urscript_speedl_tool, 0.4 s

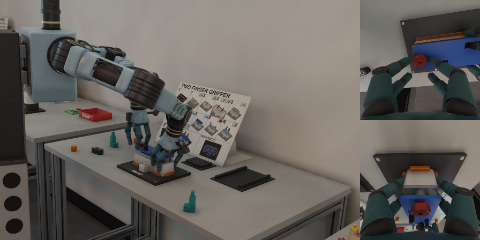R -38 554 1530, -23 94 25, -74 0 -67, 52, tips 19 -33 131, 19 35 131, -19 35 131, -19 -33 131. L -143 506 1618, 0 100 0, 57 0 -82, 34, tips 19 25 131, 19 -25 131, -19 -25 131, -19 25 131. Base. Camera 1422, 1 25 97, 100 -4 0

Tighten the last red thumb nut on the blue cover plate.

speedl(in_tool([0.000, 0.000, 0.000, 0.00, 0.00, 0.00]), a=5) # right
rq_move(172) # right
set_thumb([0.000, 0.000, 0.000]) # right
set_index([0.000, 0.000, 0.000]) # right
set_middle([0.000, 0.000, 0.000]) # right
set_ring([0.000, 0.000, 0.000]) # right
speedl(in_tool([-0.001, -0.002, -0.001, 0.00, 0.00, 0.02]), a=5) # left
rq_move(193) # left
set_thumb([0.000, -0.017, 0.000]) # left
set_index([0.000, 0.013, 0.000]) # left
set_middle([0.000, 0.012, 0.000]) # left
set_ring([0.000, -0.014, 0.001]) # left
set_base([0.000, 0.000, 0.000])
